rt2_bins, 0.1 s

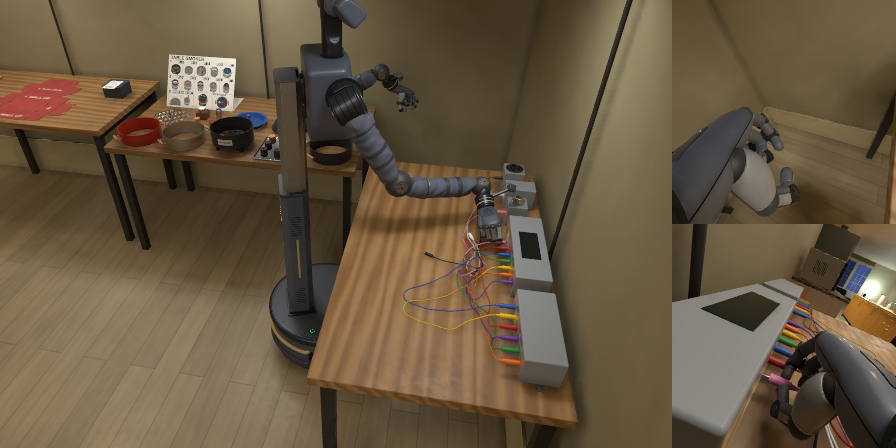R 568 -447 881, 19 -44 -88, -31 -88 37, 1, tips 18 35 106, 19 56 108, 7 45 63, -10 43 56, -22 42 50. L 440 351 1024, 14 -31 -94, -91 -42 0, 12, tips 17 -27 107, 17 -66 108, 6 -44 74, -10 -40 66, -21 -39 60. Base. Camera -182 -1757 2032, 11 79 -60, 99 -14 -1

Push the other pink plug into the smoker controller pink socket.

0 128 128 128 128 128 128 255 128 129 127 128 127 127 128 128 128 128 128 128 128 128 128 128 128 128 128 128 128 222 128 128 128 128 128 128 128 128 128 128 128 128 128 128 128 128 128 128
